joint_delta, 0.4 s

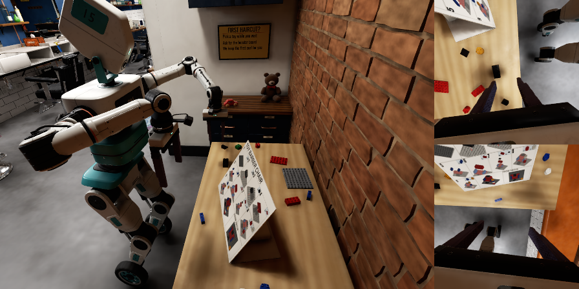R joints 116 55 -99 108 -72 97 -127, 420 -260 318, 0 0 -100, 0 -100 0, 128. L joints 107 44 -116 101 100 -74 -29, 465 223 173, -1 0 -100, -99 -15 1, 58. Torso joints 346. Base. Camera 741 -846 819, -21 82 -53, 97 22 -5

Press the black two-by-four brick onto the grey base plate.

R501500500499501501499500 L400438471386463589462500 T499 B500500500
